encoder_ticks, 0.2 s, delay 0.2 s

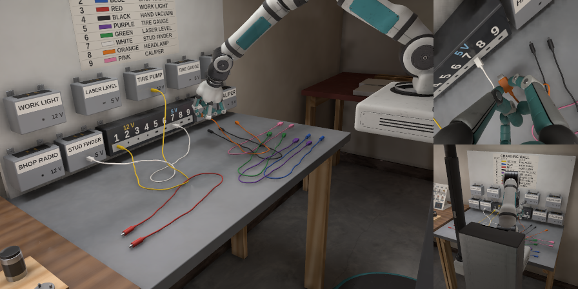R joints -17 46 85 -31 24 -135, 770 171 124, 50 -6 -86, -86 2 -50, 38, tips 0 28 100, 17 -2 147, 16 22 108, -16 21 107, -12 -2 145. Torso joints 752. Base. Camera -164 1193 526, 60 -71 -36, -77 -63 -5
1849,2566,3019,1700,2318,515,38,0,28,100,17,-2,147,16,22,108,-16,21,107,-12,-2,145,752,0,0,2048

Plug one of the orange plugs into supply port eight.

1867,2704,2839,1759,2344,436,38,0,28,100,4,0,141,16,22,108,-16,21,107,-1,-2,139,752,0,0,2048
